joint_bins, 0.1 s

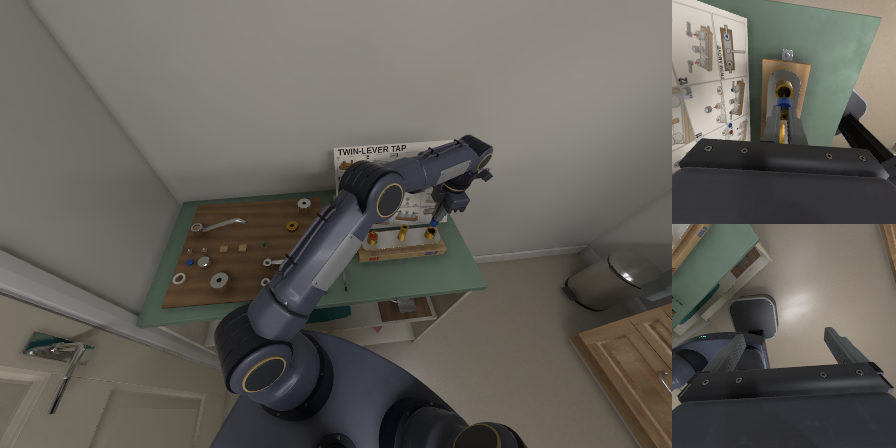R joints 28 -6 23 82 -18 101 -9, 332 -352 1286, 0 0 -100, 0 -100 0, 110. L joints -27 69 -1 39 -17 82 -26, 608 -49 1021, -1 1 -100, -84 -55 0, 9. Torso joints 576. Base. Head 25 52. Camera 41 30 1583, 56 27 -78, 43 -90 0

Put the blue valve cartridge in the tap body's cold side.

128 128 128 128 128 128 128 255 129 131 128 128 128 126 126 0 128 128 128 128 128 128
